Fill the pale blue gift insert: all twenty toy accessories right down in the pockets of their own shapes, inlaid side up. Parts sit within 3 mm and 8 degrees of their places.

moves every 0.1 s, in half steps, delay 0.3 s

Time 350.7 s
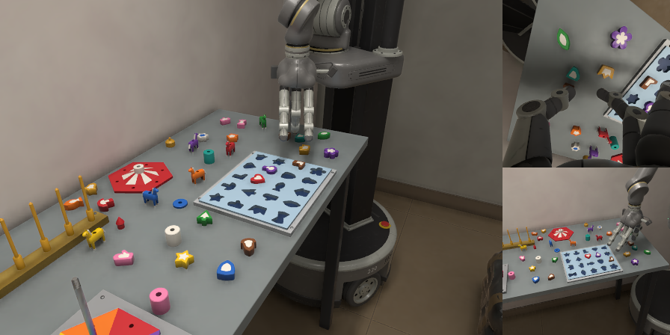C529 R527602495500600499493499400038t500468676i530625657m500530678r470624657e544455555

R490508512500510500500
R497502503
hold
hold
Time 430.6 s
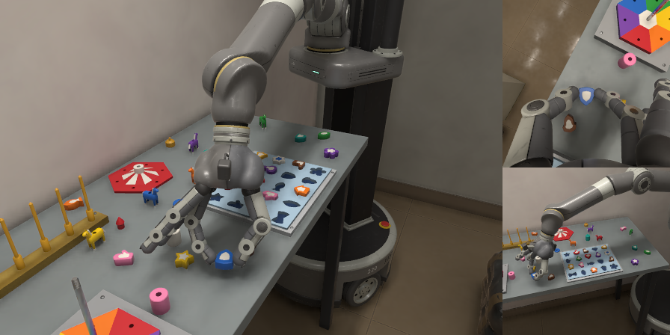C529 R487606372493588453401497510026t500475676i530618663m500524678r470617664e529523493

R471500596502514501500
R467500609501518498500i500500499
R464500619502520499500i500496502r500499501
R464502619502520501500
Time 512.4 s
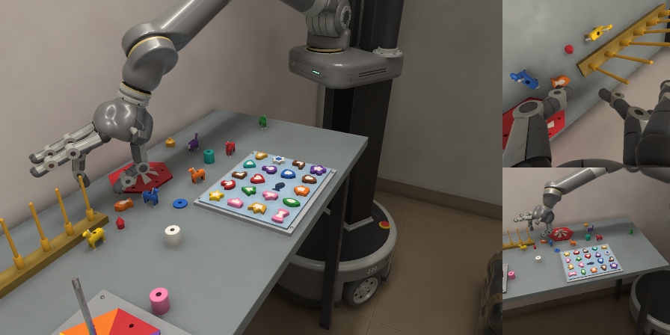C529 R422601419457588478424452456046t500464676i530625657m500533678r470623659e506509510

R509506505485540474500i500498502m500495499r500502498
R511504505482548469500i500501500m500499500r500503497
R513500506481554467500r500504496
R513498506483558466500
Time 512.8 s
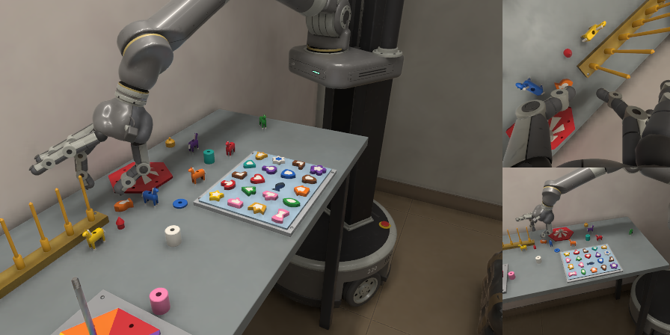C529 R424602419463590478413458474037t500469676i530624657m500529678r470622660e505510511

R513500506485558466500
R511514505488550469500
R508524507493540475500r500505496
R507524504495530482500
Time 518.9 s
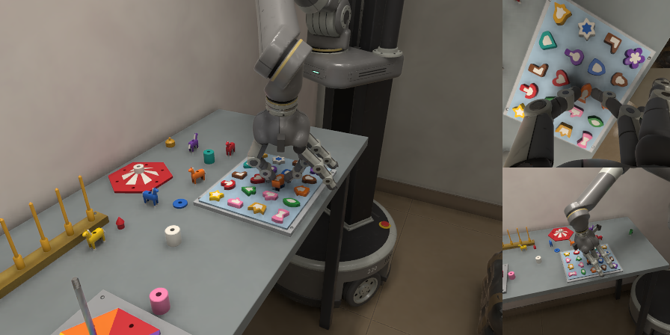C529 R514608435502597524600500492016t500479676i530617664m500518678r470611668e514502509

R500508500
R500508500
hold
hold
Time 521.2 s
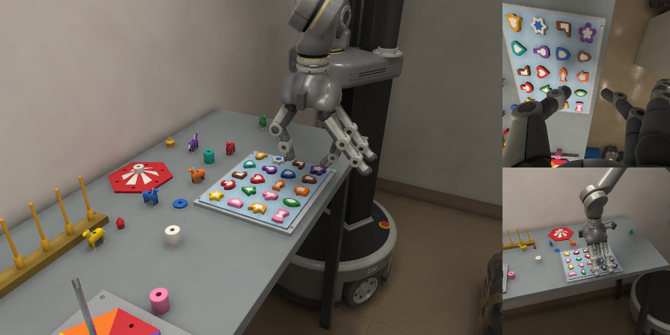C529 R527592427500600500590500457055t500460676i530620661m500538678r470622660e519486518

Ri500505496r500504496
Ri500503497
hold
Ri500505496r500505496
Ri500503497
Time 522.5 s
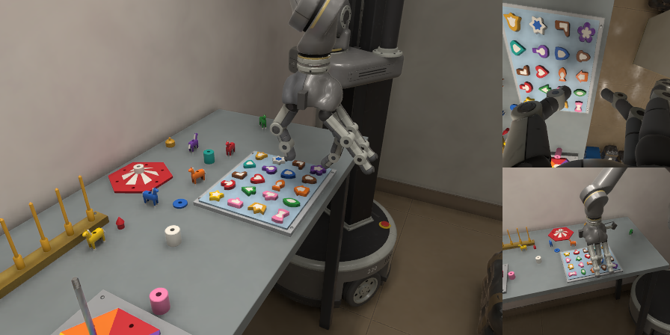C529 R528592427500600500590500457055t500460676i530620661m500538678r470624657e519486518

Ri500505496
hold
Ri500504497
hold
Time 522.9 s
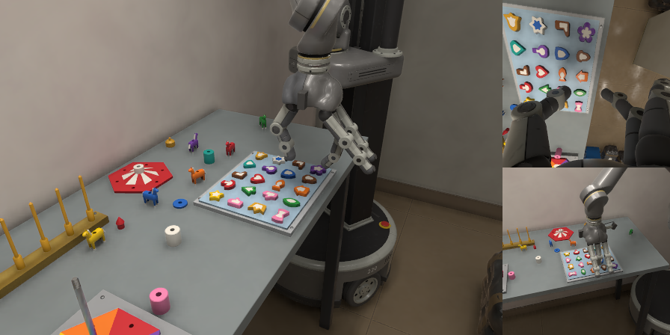C529 R528592427500600500590500457055t500460676i530619662m500538678r470625657e519486518

hold
hold
hold
hold
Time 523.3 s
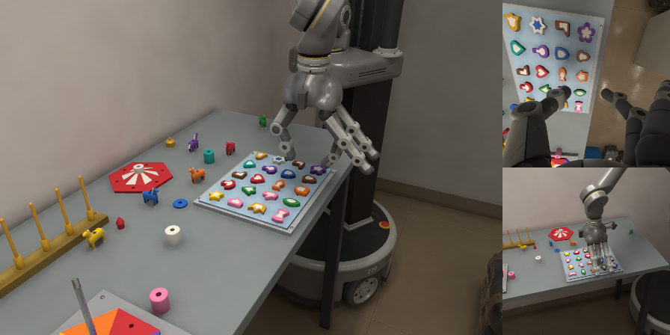C529 R528592427500600500590500457055t500460676i530624657m500538678r470623658e519486518

hold
hold
hold
hold
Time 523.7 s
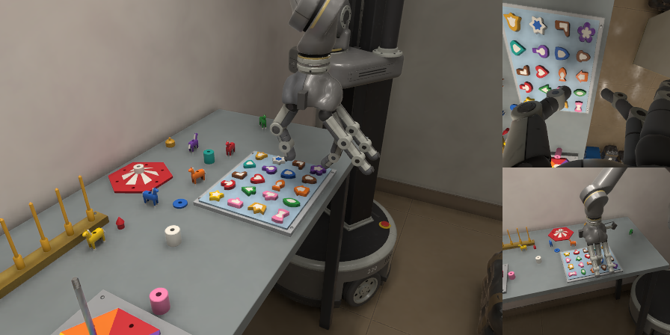C529 R528592427500600500590500457055t500460676i530624658m500538678r470623658e519486518

done
